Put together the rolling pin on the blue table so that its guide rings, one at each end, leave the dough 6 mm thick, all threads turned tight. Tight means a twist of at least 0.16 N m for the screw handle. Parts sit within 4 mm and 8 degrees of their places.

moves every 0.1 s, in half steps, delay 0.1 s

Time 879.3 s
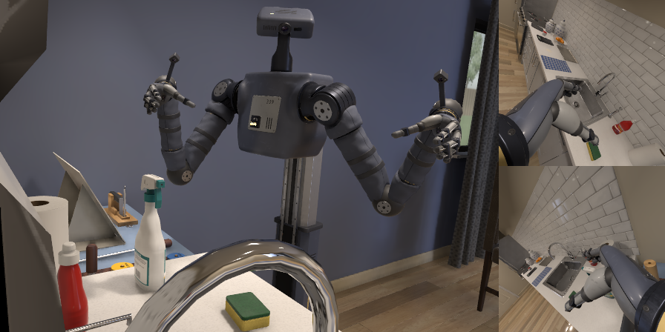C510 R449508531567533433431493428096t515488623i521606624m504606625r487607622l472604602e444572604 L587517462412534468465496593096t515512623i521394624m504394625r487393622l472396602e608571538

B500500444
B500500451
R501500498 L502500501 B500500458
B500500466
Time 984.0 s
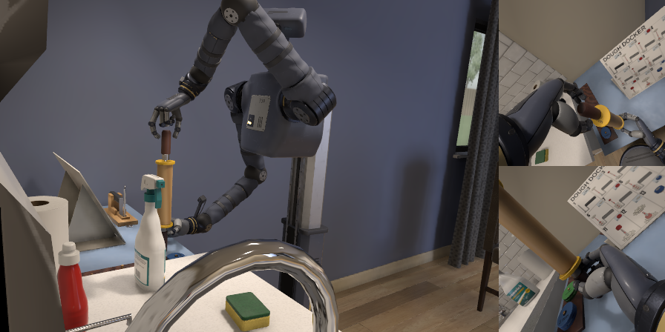C510 R437617571495503400401484504022t515528624i521565626m506566626r489564621l472561609e513580662 L437535570499600500579500561044t515483624i524424625m507424625r490460566l478461559e491445521

R500512500 L499504497499450497500
L501502498
hold
R503510502
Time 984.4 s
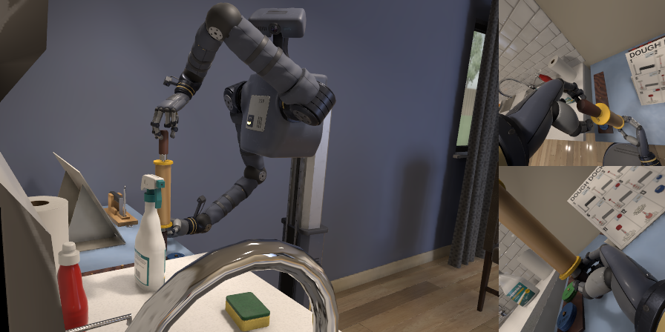C510 R437617571495503400401484504022t516528624i521565626m506566626r489563621l472561609e513580662 L437535570500600500556500583044t515483624i524424625m507424625r490460566l478461559e482455524

hold
hold
hold
L498502499
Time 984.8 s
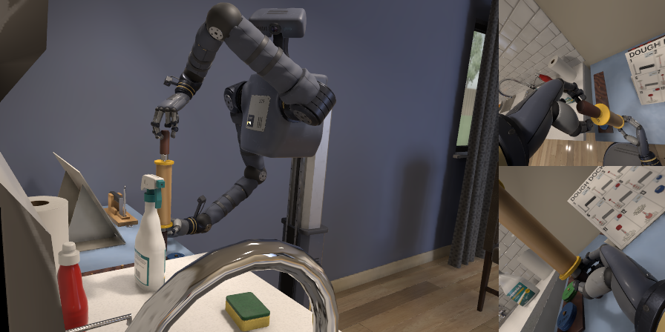C510 R437617571495503400401484504022t515528624i521565626m506566626r489564621l472561609e513580662 L437535570500600500556500583044t515483624i524424625m507424625r490460566l478461559e482455524

hold
hold
L497500501
hold
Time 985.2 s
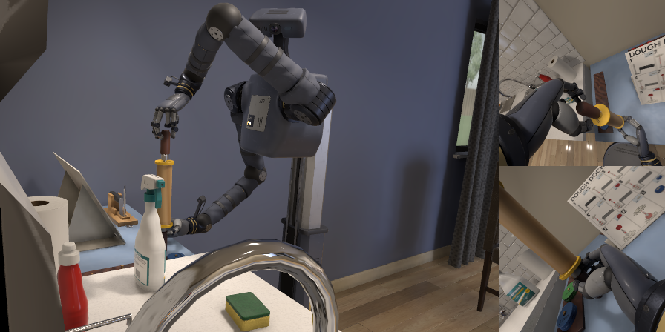C510 R437617571495503400401484504022t515528624i521565626m506566626r489564621l472561609e513580662 L437535570500600500556500583044t515483624i524424625m507424625r490460566l478461559e481455524

Le495508492
L498498499t500497500i500503500m500504500
Lt500495500i500504500m500505500e494510490
Li500504500m500505500
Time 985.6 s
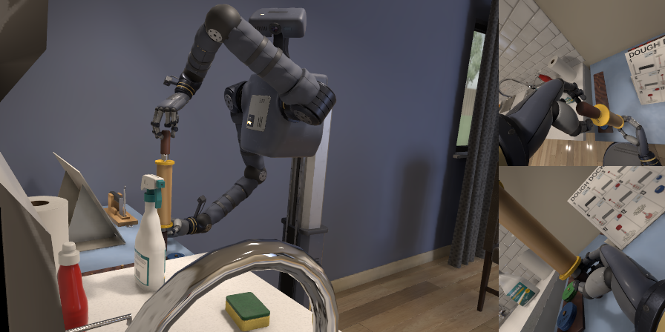C510 R437617571495503400401484504022t515528624i521565626m506566626r489564621l472561609e513580662 L437535570500600500556500583041t515481624i524425625m507426625r490460566l478461559e481456523

Lt500496500i500504500m500505500
Lt500497500i500504500m500505500
Lt500497500i500504500m500505500
Lt500497500i500504500m500505500
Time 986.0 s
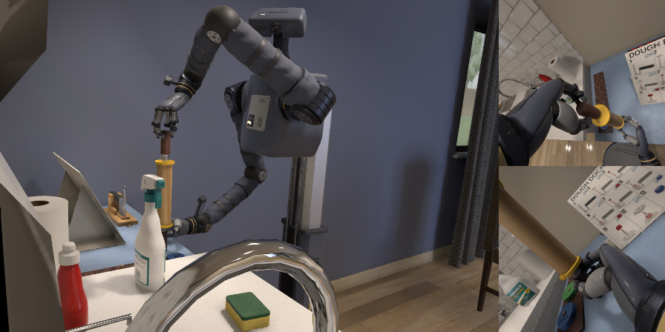C510 R437617571495503400401484504022t515528624i521565626m506566626r489564621l472561609e513580662 L437535570500600500556500583030t515477624i524431625m507432625r490460566l478461559e480457522

Lt500496500i500504500m500505500
Li500504500m500501499
Lt500501500i500504500m500500499
Lt500498500i499500500m500503499
Lt500492498i499502499m499506499r500500498l501499499
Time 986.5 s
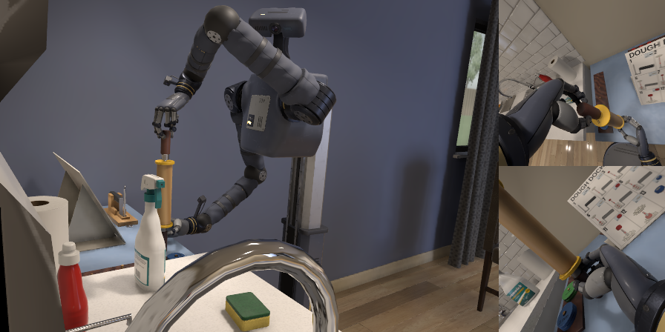C510 R437617571495503400401484504022t515528624i521565626m506566626r489564621l472561609e513580662 L437535570500600500556500583026t515475624i524435625m507435625r490460566l478461559e480457522

L498500499500504500500t501488498i499503499m499506499r500500497l501500497
L500502500501542498500e495536446
L498502499503586499500i500505499m500506498r500500497l501500497e502558399
L499502495502608501500t499490498m500507498r500500497
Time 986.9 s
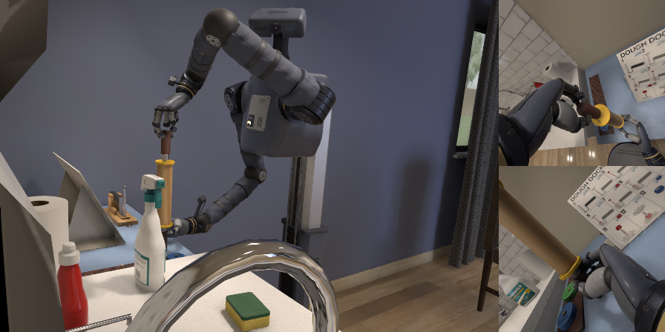C510 R437617571495503400401484504022t515528624i521565626m506566626r489564621l472561609e513580661 L437535571501600500572499569023t517473624i523434625m506436626r490460563l479461557e480459518

L500502493501612503500t499488496i500506498m500507497l501499498
L501502498502612501500t499487496i499507498m500508497r500500497l500500498
L499502502500610500500t499486496l500500498e545544408
L497502501500600500500r500499497l500500498e542528434
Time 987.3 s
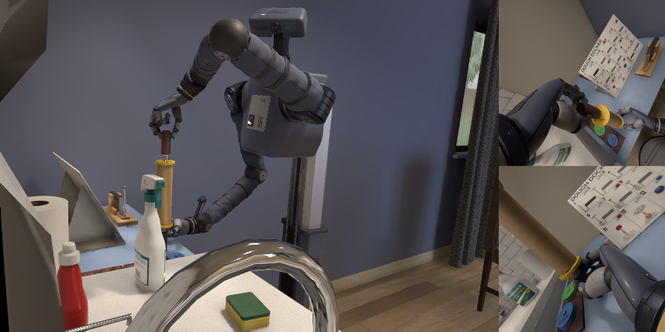C510 R437617571495503400401484504022t515528624i521565626m506566626r489564621l472561609e513580662 L437535570501600500600499496022t516473624i524435625m506437625r490460560l479461554e486469495

L498500499502588501500l500499498e538502460
L500500500502580501500e526510469
L498500499502578501500
L496500500503578499500r500499499l500499499
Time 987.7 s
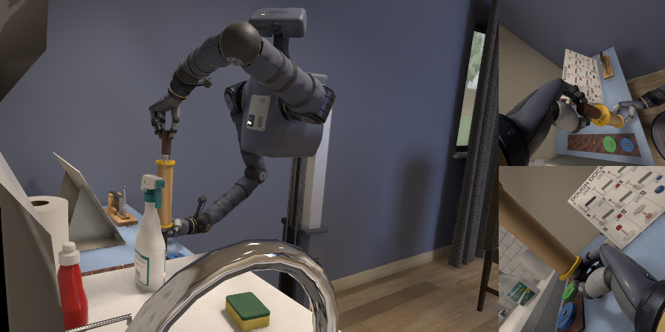C510 R437617571495503400401484504022t515528624i521565626m506566626r489564621l472561609e513580662 L438535570500600499577499437022t516473624i524435625m506437625r490459558l479460552e494472485

L497502498503580499500
L498502499500586500500
L499502502500592500500r500499499e463564520
L497502501500598500500
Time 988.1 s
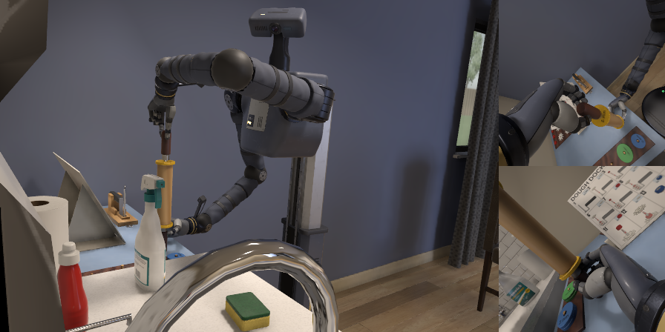C510 R437617571495503400401484504022t515528624i521565626m506566626r489564621l472561609e513580662 L437535570500600500527500404022t516473624i524435625m506437625r490459557l478459551e490487483

R501510503 L497502501500606500500
L497502501500612500500e439528575
L499502502500614500500
L499502502499614502500
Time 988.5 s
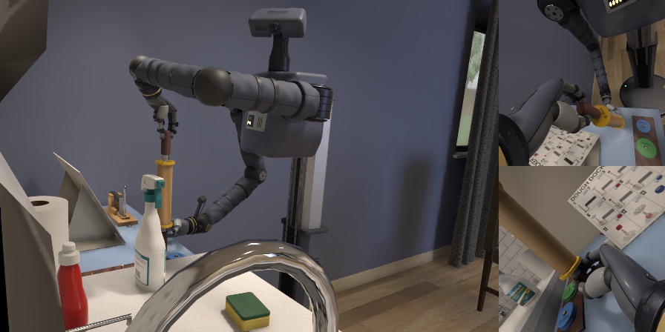C510 R437617571495503400401484504022t515528624i521565626m506566626r489564621l472561609e513580662 L437535570500600501451501413022t516473624i524435625m506437625r490458556l478459551e479497494

L499502502499614502500t499487497m500507498r499499499l500499500e455474596
L498502499497586501500t499494499i500503500m500503499e473454573
L498502499497540501500t500501500i500499500m500500499r500501500l500501500
L499502497497482501500t500501500i500498500m500498500r501501500l500501500
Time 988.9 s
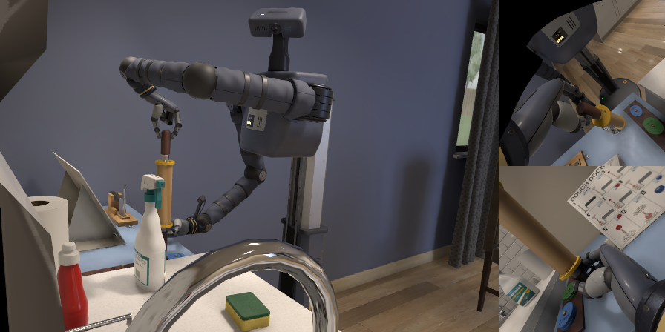C510 R437617571495503400401484504022t515528624i521565626m506566626r489564621l472561609e513580661 L437535571500600501407501464024t515474624i524435625m506436626r490457556l478458551e470493513

L499502495497428501500t500502500i500497500m500497500e526496441
L497502493500396500500t500503500i500496500m500496500
L498500496500386500500t500509500i500491500m500489500r500501502l501500501e553488406
L500498500500384500500t500508500r499501506l501501505
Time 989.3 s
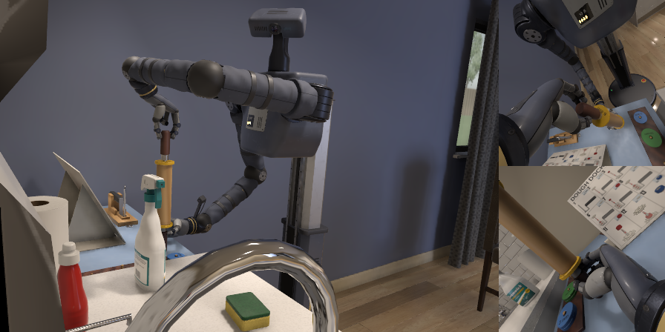C510 R437617571495503400401484504022t515528624i521565626m506566626r489564621l472561609e513580662 L437536570500600500438500421030t515477624i524431625m506433625r491458556l478459551e474493502

L500498500500384500500t500504500r499501505e569456420
L500498500502390501500l500501503
L498498499502398501500r500500502l501502503e560424461
L499498502502406501500r500500502
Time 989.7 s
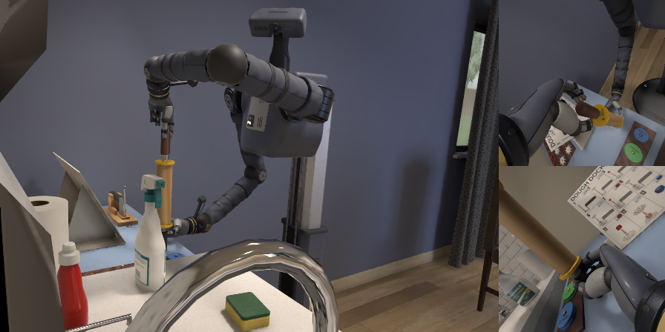C510 R437617571495503400401484504022t515528624i521565626m506566626r489564621l472561609e513580662 L437535570501600499515499401044t515483624i524424625m506424626r490460561l478460556e487484487

L499498502502418501500r500500502
L499500502502428501500r500500502l500500501e535392535
L499500502502432501500r500500502e534372569
L500498500499434502500r500500502l500499501
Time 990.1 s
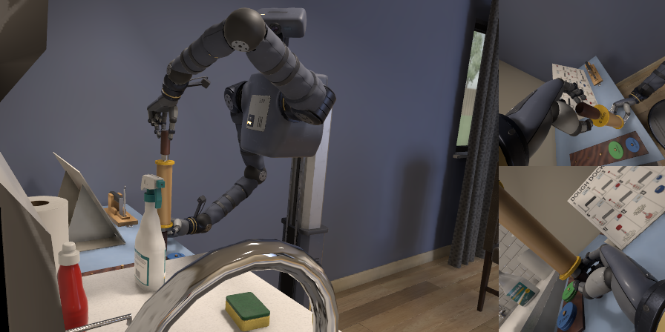C510 R437617571495503400401484504022t515528624i521565626m506566626r489564621l472561609e513580662 L437535570501600500567500426044t515482624i524424625m506424626r490460564l479462558e496464488

L500498500500438500500r500500502e526402590
L500500500500438500500l500499501e509450559
L498502499501434498500e490490529
L497500498501414498500e470510524
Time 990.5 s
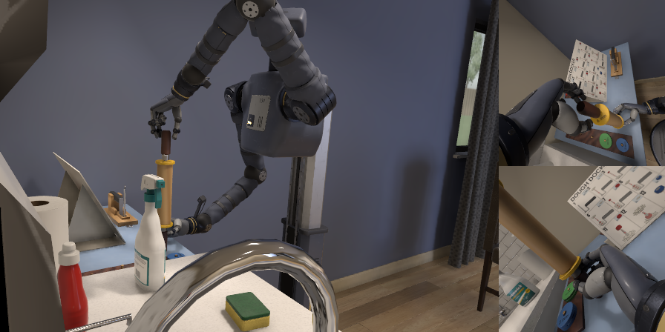C510 R437617571495503400401484504022t515528624i521565626m506566626r489564621l472561609e513580661 L438535570500600500593500464044t515482624i524424625m506424626r490460566l479461559e500444505

R502512501 L497500501500396500500
L496500502499388502500e464490588
R502510504 L497500505500386500500e447520573
R502510504 L498500503501386498500e426560542
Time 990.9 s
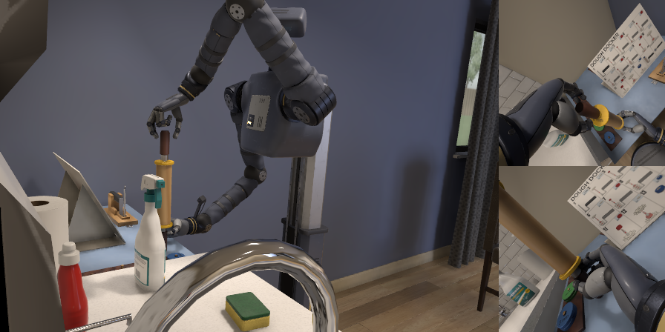C510 R437617571495503400401484504022t515528624i521565626m506566626r489564621l472561609e513580661 L437535570499600501593500537044t515482624i524424625m506424626r490460566l479461559e494444516

L499502497499396497500e424578527
L500504496499436497500e450556517
hold
hold
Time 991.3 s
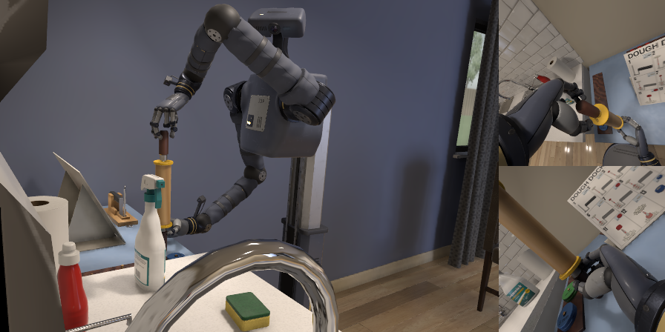C510 R437617571495503400401484504022t516528624i521565626m506566626r489563621l472561609e513580662 L437535570499600501556500583044t515482624i524424625m506424626r490460566l479461559e481456522

hold
hold
hold
L500502500e497508498
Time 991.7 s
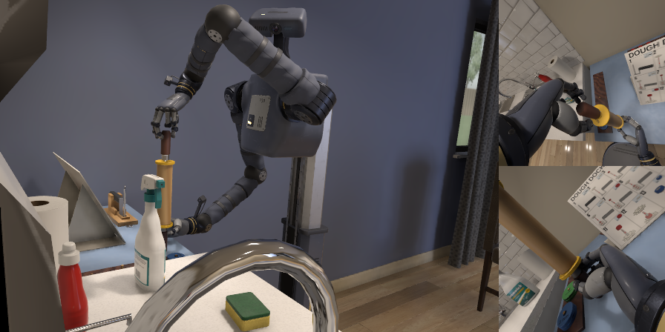C510 R437617571495503400401484504022t515528624i521565626m506566626r489564621l472561609e513580662 L437535570500600500556500583044t515482624i524424625m506424626r490460566l479461559e481456522

L504502500498500499500t500496500i500504500m500505500e493512496
Lt500495500e495510497
Lt500495500i500504500m500505500
Lt500496500i500504500m500505500
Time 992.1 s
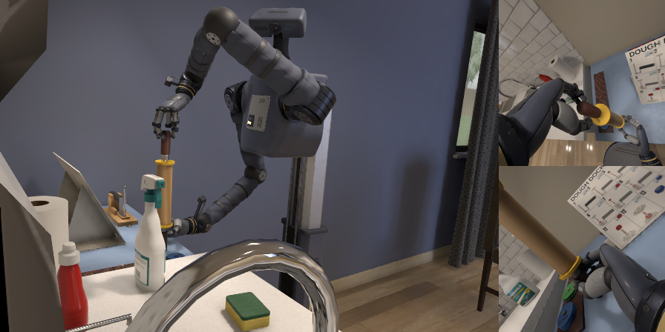C510 R437617571495503400401484504022t515528624i521565626m506566626r489564621l472561609e513580662 L438535570500600500556500583036t515479624i524428625m506428626r490460566l479461559e480458522

Lt500496500i500504500m500505500
Lt500496500i500504500m500505500
Lt500496500i500504500m500506500
Lt500496500i500505500m500505500
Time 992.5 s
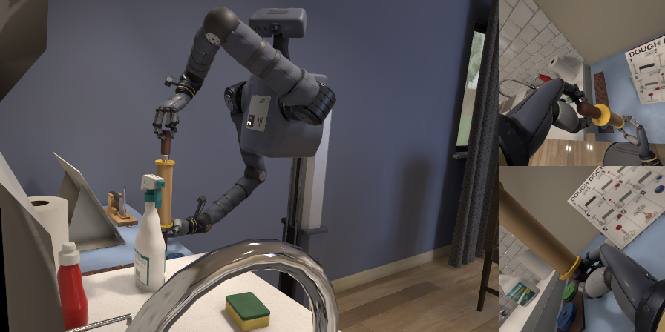C510 R437617571495503400401484504022t515528624i521565626m506566626r489564621l472561609e513580662 L438535570500600500556500583026t515474624i524432625m506435626r490460566l479461559e480458522

Lt500498500i500499500m500506500
Lt500496499i500501500m500502499
Lt500490498i499504499m500503498r500500497l500500498
Lt501486497i499506499m500505497
L499502502500506500500t500490498i499505499m500505498r500500497l501500497e498506492
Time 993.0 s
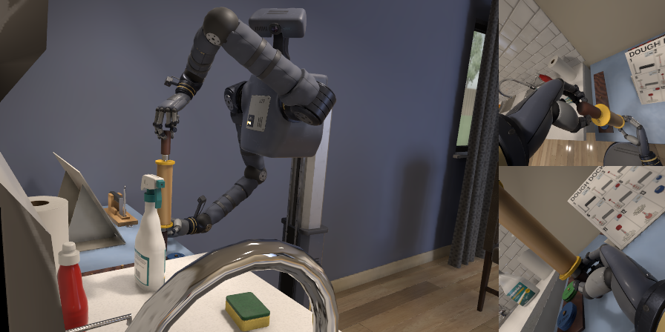C510 R437617571495503400401484504022t515528624i521565626m506566626r489564621l472561609e513580662 L438535570500600500556500583023t515473624i524433626m506436626r490460565l479461558e480458522

L499502502501546498500t501490498i499506499m500507498r500500497e492540442
L498500499501588498500t500490497r500500497l501499498e504556400
L499502495502608501500t500488497r500500497l501499498
L501502494502614501500t499487496i499507498m500507497r500500497l500500498
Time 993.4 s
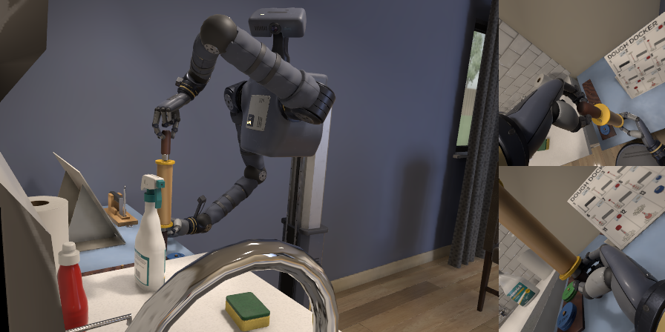C510 R437617571495503400401484504022t515528624i521565626m506566626r489564621l472561609e513580661 L438535571501600500585499552023t516472625i524433626m506437626r490460561l479460555e480464511

L503502499500612500500t500485496i499508498l500500498e548536400
L499502502500610500500r500499497l500500498
L497502501500600500500t500485496l500499498e543528432
L497502498503588499500e539500458
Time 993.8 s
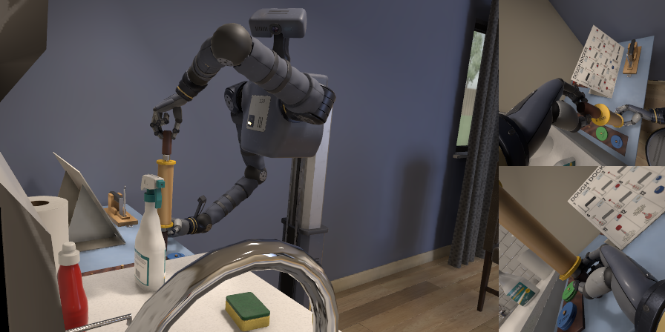C510 R437617571495503400401484504022t515528624i521565626m506566626r489564621l472561609e513580662 L438535570501600499597499475022t516472624i524434626m506437625r490459558l479460553e488473491

L499500497503582499500
L498500499503580499500t499485496r500499499l500499499
L497502501502578501500
L497502498502580501500
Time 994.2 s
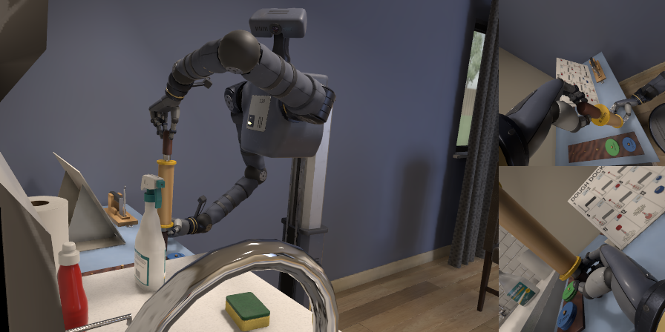C510 R437617571495503400401484504022t515528624i521565626m506566626r489564621l472561609e513580662 L438535570501600500565499424022t516472624i524434626m506437625r490458557l478459552e493477483

L498502499500588500500r499499499e471570506
L497502501500594500500
L497502501500602500500
L497502501500608500500e442538563
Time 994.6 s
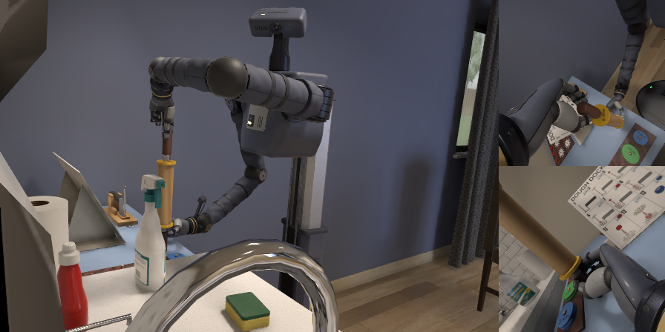C510 R437617571495503400401484504022t515528624i521565626m506566626r489564621l472561609e513580662 L438535570500600500506500400022t515472624i524434626m506437625r490458556l478458551e487492484

L499502502500612500500
L499502502500614500500
L499502502498614499500e444500599
L498502499498612499500t500487497i499506499m500506498e457462596
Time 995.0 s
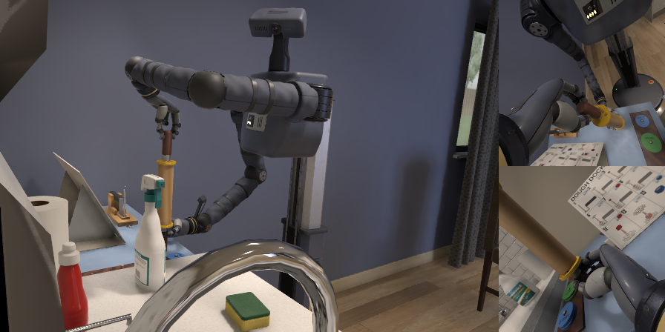C510 R437617571495503400401484504022t515528624i521565626m506566626r489564621l472561609e513580662 L438535570500600501431501428022t515472624i524434626m506437625r490458556l478458551e475499499

L498502499498578499500t500495499i500502499m500503499e478456564
L498502499497530501500t500501500i500499500m500499500
L499502497497468501500t500502500i500498500m500498500
L499502495497418501500t500503500i500497500m500497500e528500433
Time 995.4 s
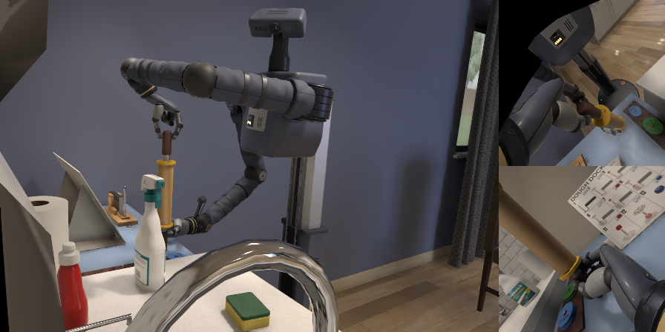C510 R437617571495503400401484504022t515528624i521565626m506566626r489564621l472561609e513580661 L438536571501600500408501462025t515474625i524433626m506436626r490458556l478458551e469493513

L499500495499392502500t500503500i500496500m500496500e544494410
L499500497500386500500t500509500i500491500m500489500r500500503l501502502e555484407
L498500499500384500500t501509500i500493500r500501504l501503503
L498498499502384501500t500506500i500496500r500502507l500502505e565456425
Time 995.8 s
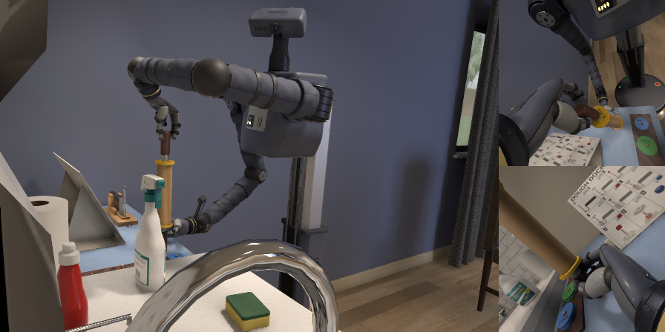C510 R437617571495503400401484504022t515528624i521565626m506566626r489564621l472561609e513580662 L438536570501600499460500408038t515480625i524426626m506428626r490458558l479459552e478492497

L498498499501392503500t500501500
L500498500501400503500r500500504
R501512503 L499498502502408501500r500500502l501500502e549406492
L499498502502418501500t500499500r500500502
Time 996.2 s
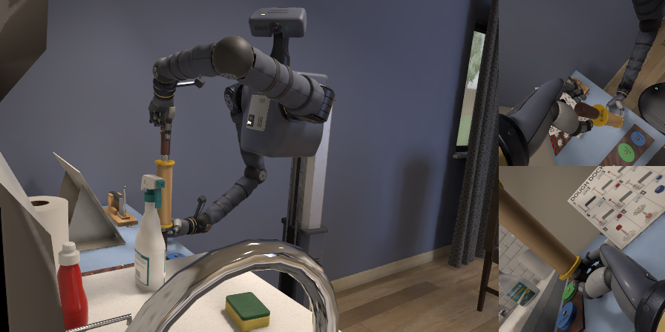C510 R437617571495503400401484504022t515528624i521565626m506566626r489564621l472561609e513580662 L438536570501600499535499406045t515483625i524424626m506424626r490459564l478461556e490480485

L499498502502428501500l501500502e537378547
L499500502502432501500r500500502l500500502
Rt500530488m499492497 L498500499499434502500
L500500500500436500500e516422575
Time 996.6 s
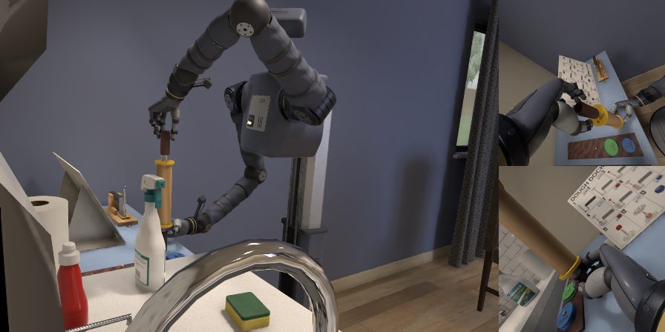C510 R437617571495503400401484504022t515528624i521565626m506566626r489564621l472561609e513580662 L438536570501600500578500437044t515483625i524424626m506424626r490459566l478461559e498455494

L497500501500436500500e499470541
R502512501 L496500500500426500500e477508519
L497502498500406500500e463512534
L497500501500390500500
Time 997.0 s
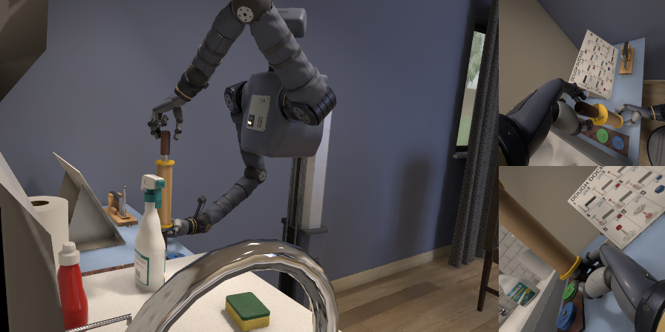C510 R437617571495503400401484504022t515529624i521565626m505566626r489564621l472561609e513580661 L438536570501600500599499484044t515483625i524424626m506424626r490459566l478461559e498447505

L498500503500386500500
L497500505500386500500e444522574
L499500502498386499500e423568540
L500502496499410497500e433574523
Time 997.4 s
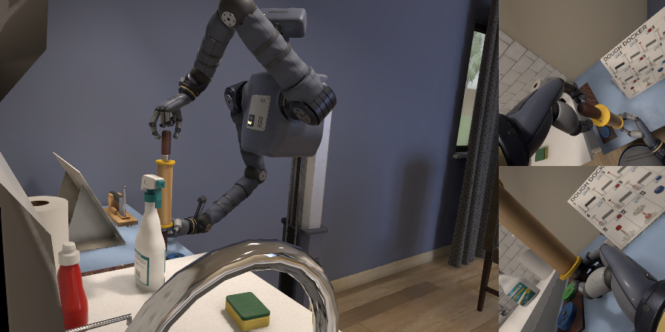C510 R437617571495503400401484504022t515529624i521565626m505566626r489564621l472561609e513580661 L438535571499600500578500562044t515483625i524424626m506424626r490459566l478461559e489447520

L500504496499454497500
hold
R504510505
hold
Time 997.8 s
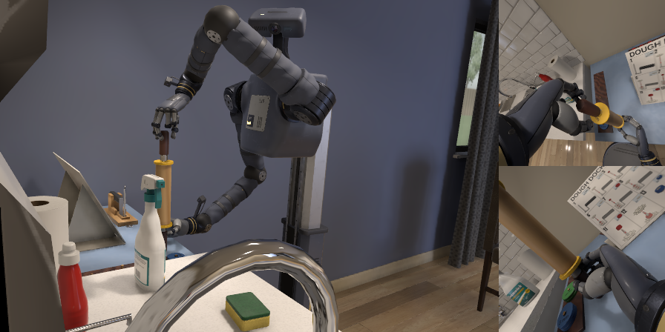C510 R437617571495503400401484504022t515528624i521565626m505566626r489563621l472561609e513580662 L438536570500600500556500583044t515483625i524424626m506424626r490459566l478461559e480457523

R502510501
L495500497e496506495
Le493514489
L498500499t500494500i500506500m500506500
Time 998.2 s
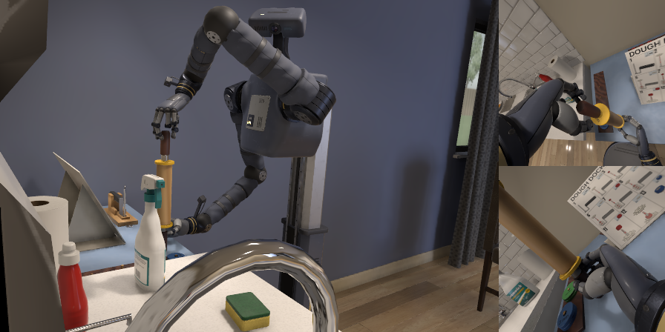C510 R437617571495503400401484504022t515529624i521565626m505566626r489564621l472561609e513580662 L438535570500600500556500583044t515483625i524424626m506424626r490459566l478461559e480457522

L497502501
Li500506500m500506500
Lt500495500i500506500m500506500
Lt500495500i500506500m500506500
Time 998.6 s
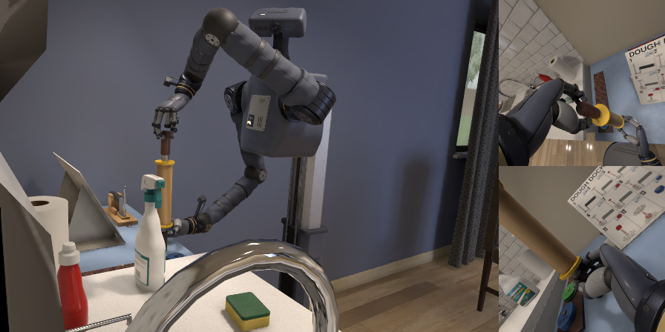C510 R437617571495503400401484504022t515529624i521565626m505566626r489564621l472561609e513580662 L437536570500600500556500583032t515477625i524430626m506430626r490459566l478461559e479459522

Lt500495500i500506500m500506500
Lt500494500i500507500m500506500
Lt500498499i500502499m500502499
Lt501490497i499505498m500504498r500500499l501500499
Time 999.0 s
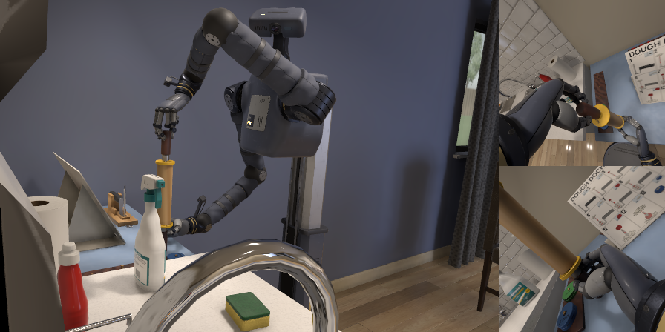C510 R437617571495503400401484504022t515529624i521565626m505566626r489564621l472561609e513580662 L437536570500600500556500583024t515474625i524436626m506436626r490459566l478461559e479459522

Lt501482494i498508497m500507496r500500497l501500497
Lt502477493i498511497m500510496
Lm500510496r500500497
L500500500500524500500r500500497l501499498e496524467
L500500500501566498500l501499498e497554419
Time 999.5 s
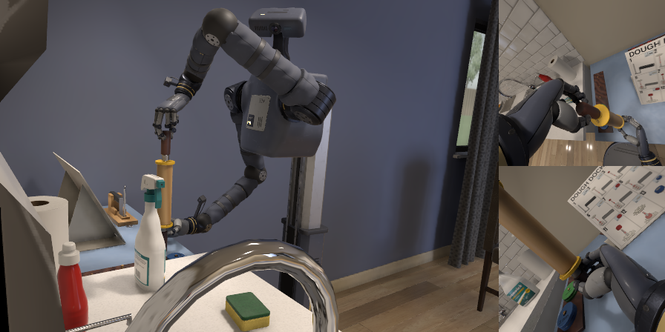C510 R437617571495503400401484504022t515529624i521565626m505566626r489564621l472561609e513580662 L437536570500600500556500583022t515472624i524436626m506436625r490459563l479461557e479459522

L499500495503596499500r500500497l501499498
L499500495502608501500r500500497l500500498
L501500498502610501500
L502500501502610501500r500499497l500500498
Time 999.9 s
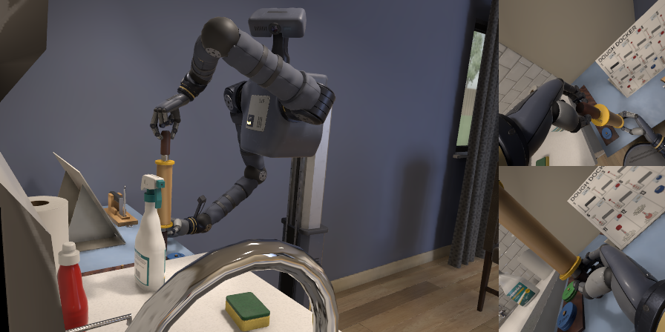C510 R437617571495503400401484504022t515529624i521565626m505566626r489564621l472561609e513580662 L437536570501600500593499536022t516472624i524435626m506436625r490459560l479460554e482467503

L500500500502604501500e545540420
L498500499502596501500
L498500499503588499500r500499498l500499499
L497500501503584499500
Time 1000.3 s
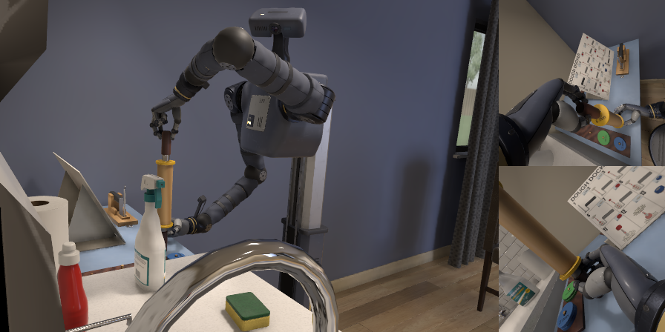C510 R437617571495503400401484504022t515528624i521565626m505566626r489564621l472561609e513580662 L438536570500600500592499461022t516472624i524435626m506436625r490459558l479460552e491476486

L497500501500582500500
L496500500500582500500e486570492
L498500499500586500500
L498500499502592501500
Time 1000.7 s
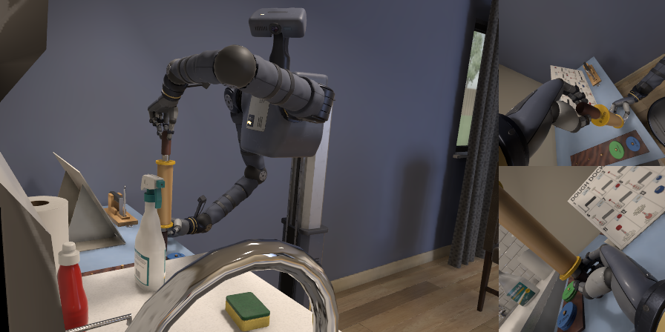C510 R437617571495503400401484504022t515529624i521565626m505566626r489564621l472561609e513580662 L437536570501600500554499416022t516472624i524435626m506436625r490458556l478459551e491488482

L498500499500598500500
L499500502500604500500
L498502503500608500500e443522573
L499502502500606500500t497479493i498512496r499499499l500499500
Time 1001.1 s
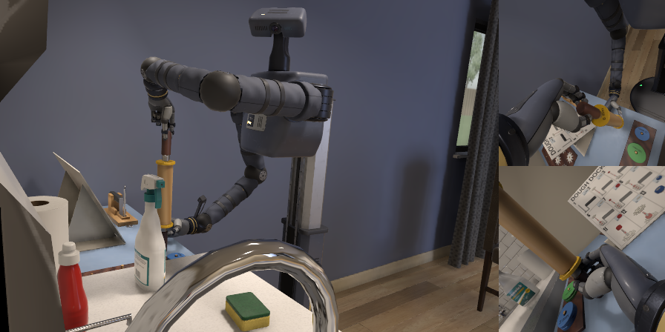C510 R437617571495503400401484504022t515528624i521565626m505566626r489564621l472561609e513580662 L437536570500600500486500401021t519472624i524435626m506437625r490458556l478459551e482500489

L500500500500572500500
Lt491480493i498513496m500507497
L499500497497492501500t489480493m500506497
L500500496497472501500e513492478
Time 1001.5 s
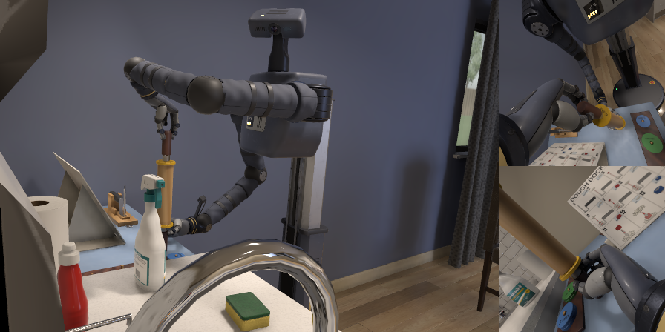C510 R437617571495503400401484505022t515528624i521564625m505565625r489563621l472561609e513580661 L437536570501600501439501420020t523472624i523434626m506438625r489457556l478458551e475502500

L501500498498476499500t489480493
hold
hold
L497500501500502500500t491480493i499513496m501508497
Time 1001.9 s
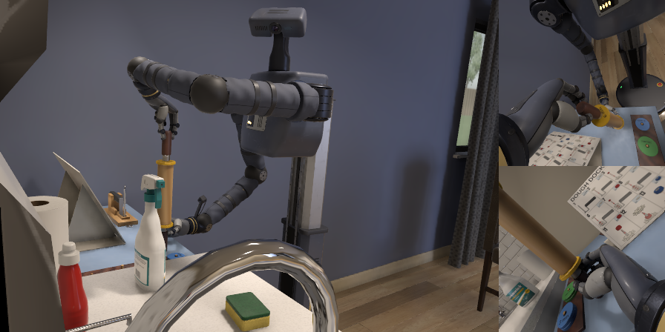C510 R437617571494503400401484505022t515528624i521564625m505565625r489563621l472561609e513580661 L438536570501600500452500412021t519472624i523435626m505437625r489457556l478458551e477501497

Rt500525491i499485495m500494498r500498500
Rt499510497i499494498m500498499r500499500
Rt500499500i500501500m500501500r500501500l500501500
Rt500498500i500502500m500502500r500502500l500502500 Lt490480493i498512496
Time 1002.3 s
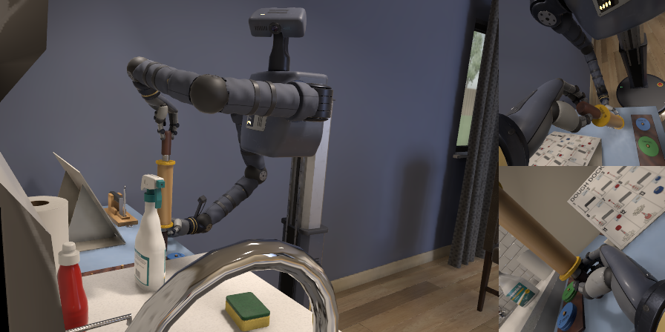C510 R437617571494503400401484505023t515527624i520565625m505566625r489563621l472561609e513580661 L437536570501600500452501412021t518472624i524435626m506437625r489457556l478458551e477501497

R501510503t500498500i500503500m500503500r500504500l500504500
R501502514t499497500i500503500m500504500r500505500l500505500 Lt499481494i498509497m500511496
R502498532t500490499i500510499m500511500r500511500l500513501 Lt505481495
R505492554t500483499i500518499m499518500r500514501l498522500
